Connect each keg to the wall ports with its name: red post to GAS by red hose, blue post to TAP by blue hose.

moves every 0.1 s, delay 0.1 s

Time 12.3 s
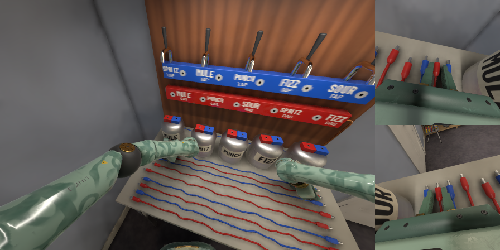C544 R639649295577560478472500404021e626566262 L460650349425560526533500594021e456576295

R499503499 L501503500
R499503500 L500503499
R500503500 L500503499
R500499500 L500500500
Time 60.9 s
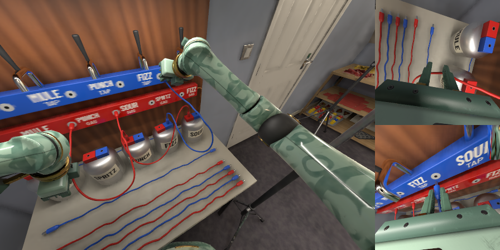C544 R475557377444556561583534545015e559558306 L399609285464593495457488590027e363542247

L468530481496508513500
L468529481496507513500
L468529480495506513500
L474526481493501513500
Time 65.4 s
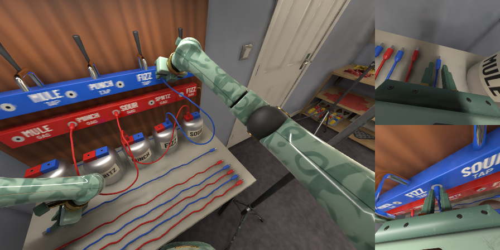C543 R469558386444557560583534545015e549553308 L378641269429560463453499588021e371559264

R500500500501500500500
R500500498
hold
hold
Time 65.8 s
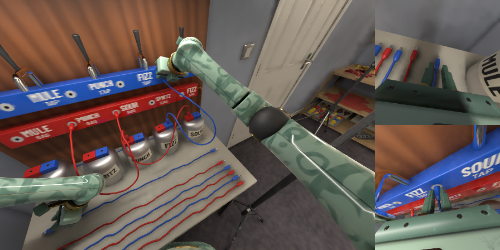C544 R470558385444557561583534544015e551554307 L379641268430560462453500588021e372559263

hold
R501499498499500500512
hold
R501499499
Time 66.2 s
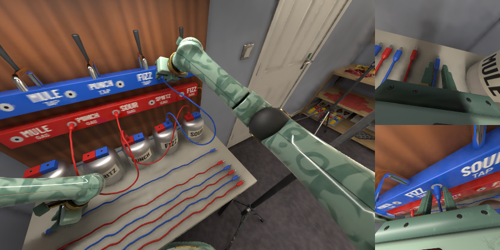C544 R470558385444557561583534544027e551554307 L379641268430560462453500588021e372559263

hold
R503497496
R509491489
R516484482
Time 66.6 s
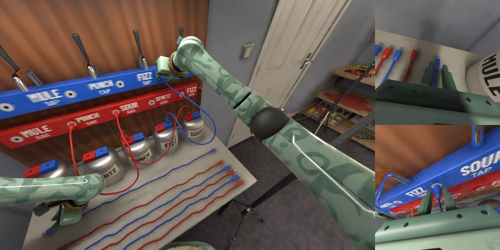C544 R471557383444557561583534544027e552554307 L379641268430560462453500588021e372559263

R521478476498502499500
R526475470496503498500
R530471463495505498500
R534478456492508497500
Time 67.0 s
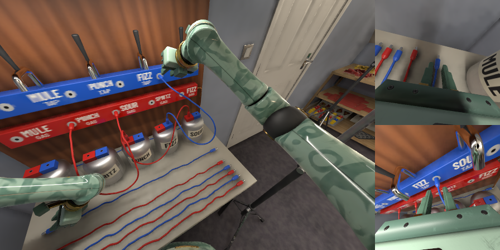C544 R481548373447559561585534540027e561553307 L379641268430560462453500588021e372559263

R535490450488511495500
R534504446485514494500
R533513445484516493500
R532520446482517492500
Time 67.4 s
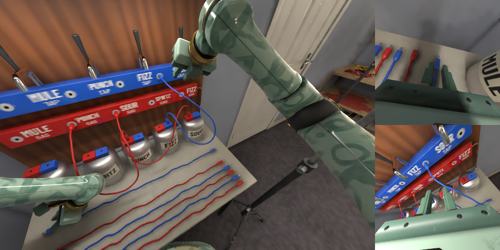C544 R494545352461571558592534520027e573547307 L379641268430560462453500588021e372559263

R530526449481518492500
R528532453480519492500
R525536457480519492500
R523540461481519492500
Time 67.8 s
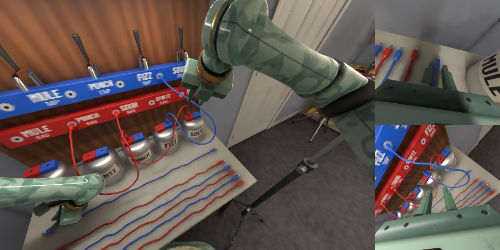C544 R506556332482587546596526488027e583535305 L379641268430560462453500588021e372559263

R523545465483520491500
R523550471487521490500e500498500
R522556479493521489500e493508503
R519558490499520488500
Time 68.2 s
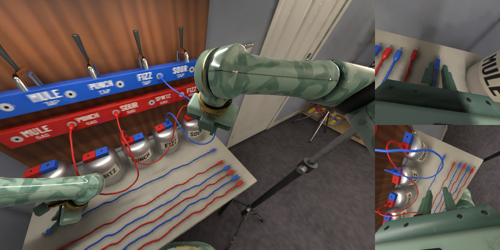C543 R515575319504596529590509457027e586530304 L379641268430560462453500588021e372559263

R518558500505518487500
R517557506509516486500
R516557510511515486500e473523507
R515557512512515486500e470528506
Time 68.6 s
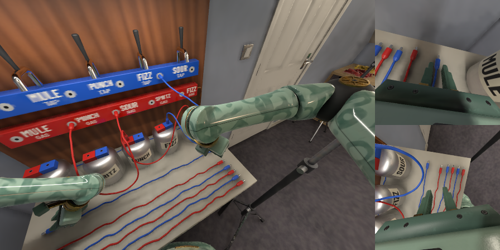C544 R522600319530590533577498436027e579535306 L379641268430560462453500588021e372559263

R515557512513515486500e467530504
R515556512513514486500e464532501
R514556512513514486500e463537497
R512552518512513487494
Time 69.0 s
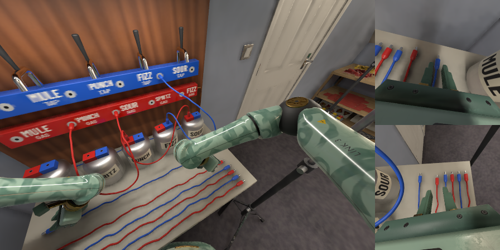C544 R529624324555574538560496420027e566548308 L379641268430560462453500588021e372559263

R508546530511511489500
R503533541508508493500
R498517549
R495505546501500500500
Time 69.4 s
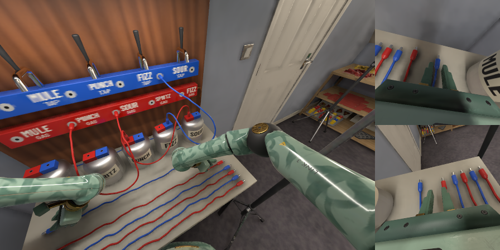C544 R532641337571560537547499412021e552565304 L379641268430560462453500588021e372559263

R496501534
R497500521
R498499511
R499499505
